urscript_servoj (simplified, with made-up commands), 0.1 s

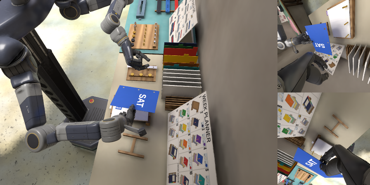R joints 49 63 -60 72 93 -97 107, 530 -178 243, -3 97 -24, 1 -24 -97, 0, tips 15 39 124, 23 50 125, 5 51 124, -10 41 57, -22 41 52. L joints 32 91 -84 111 47 -62 -40, 543 28 334, 92 17 -36, 2 88 47, 12, tips 15 -33 124, 24 -60 125, 6 -60 125, -10 -40 66, -22 -39 59. Torso joints 628. Base. Camera 694 -528 956, -19 52 -84, 96 28 -5
right: servoj([0.8525, 1.1062, -1.0445, 1.2624, 1.6232, -1.6974, 1.8752])
right: rq_move(255)
right: set_thumb([0.015, 0.039, 0.124])
right: set_index([0.023, 0.050, 0.125])
right: set_middle([0.005, 0.051, 0.124])
right: set_ring([-0.010, 0.041, 0.057])
right: set_little([-0.022, 0.041, 0.052])
left: servoj([0.5544, 1.5803, -1.4705, 1.9400, 0.8152, -1.0861, -0.7060])
left: rq_move(223)
left: set_thumb([0.015, -0.033, 0.124])
left: set_index([0.024, -0.060, 0.125])
left: set_middle([0.006, -0.060, 0.125])
left: set_ring([-0.010, -0.040, 0.066])
left: set_little([-0.022, -0.039, 0.059])
set_torso([0.628])
set_base([0.000, 0.000, 0.0000])

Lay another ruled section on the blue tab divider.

right: servoj([0.8972, 0.9967, -1.0759, 1.1907, 1.6243, -1.7073, 1.6675])
right: set_thumb([0.017, 0.057, 0.116])
right: set_index([0.021, 0.040, 0.121])
right: set_middle([0.005, 0.043, 0.120])
right: set_ring([-0.011, 0.042, 0.056])
right: set_little([-0.022, 0.042, 0.051])
left: servoj([0.5860, 1.4552, -1.4912, 1.8720, 0.6980, -0.9753, -0.6363])
left: rq_move(222)
left: set_thumb([0.015, -0.034, 0.125])
left: set_middle([0.007, -0.060, 0.125])
left: set_little([-0.021, -0.039, 0.059])
set_base([0.000, 0.000, 0.0002])
